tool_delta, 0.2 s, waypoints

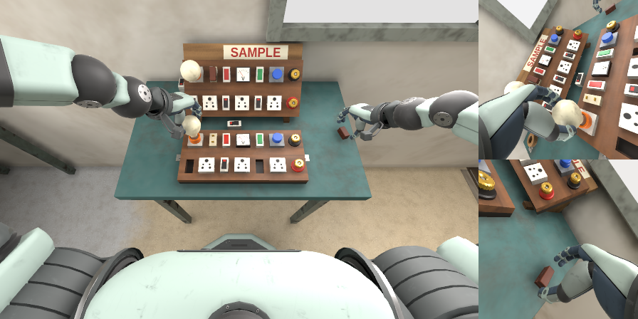R 340 532 380, 0 100 0, -29 0 96, 53, tips 13 6 104, 20 72 106, 5 72 105, -8 34 56. L -133 445 335, 0 100 0, -47 0 -88, 45, tips 12 -11 105, 20 -69 105, 5 -69 105, -8 -34 49. Base. Head 0 63. Camera 570, 0 89 45, 100 0 0

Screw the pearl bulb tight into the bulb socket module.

R500500500500500500501t500500500i500500500m500500500r500500500 L499500503500500555485t501484498i499509499m500509498r500499499 B500500500
